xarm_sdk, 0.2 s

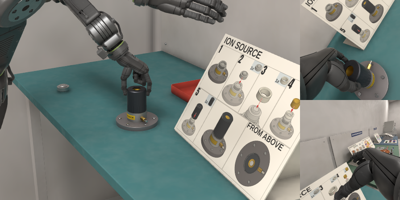R 514 -285 388, 80 16 -58, 36 -90 24, 81, tips 13 -10 103, 18 89 104, 3 90 105, -11 90 102, -24 88 86. L 500 64 95, -2 0 -100, -92 39 2, 33, tips 11 -8 104, 12 -71 105, 5 -38 53, -8 -34 48, -18 -34 43. Base. Camera 46 -1139 575, 35 86 -37, 92 -38 0
right.set_servo_cartesian([514.3, -285.0, 387.5, 157.9, -50.9, 39.3])
right.set_gripper_position(850)
right.move_thumb(12.5, -10.4, 103.3)
right.move_index(17.8, 89.0, 104.3)
right.move_middle(3.3, 89.6, 105.3)
right.move_ring(-10.6, 89.9, 102.2)
right.move_little(-23.6, 87.9, 85.8)
left.set_servo_cartesian([500.2, 64.1, 94.7, 179.1, -0.3, -113.2])
left.set_gripper_position(349)
left.move_thumb(11.4, -8.5, 104.5)
left.move_index(12.1, -70.6, 105.1)
left.move_middle(5.3, -37.6, 52.6)
left.move_ring(-8.0, -34.2, 48.3)
left.move_little(-17.9, -34.1, 43.2)
base.move(0.0, 0.0, 0.0)

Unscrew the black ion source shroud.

right.set_servo_cartesian([514.1, -285.2, 387.6, 157.8, -51.0, 39.4])
left.set_servo_cartesian([500.9, 62.9, 95.1, 179.7, 0.0, -77.7])
left.set_gripper_position(188)
left.move_thumb(15.4, -29.5, 101.5)
left.move_index(14.3, -46.6, 101.2)
left.move_middle(5.3, -37.7, 52.5)
left.move_ring(-8.0, -35.2, 47.3)
left.move_little(-17.9, -35.1, 43.2)
base.move(0.0, -0.1, 0.0)
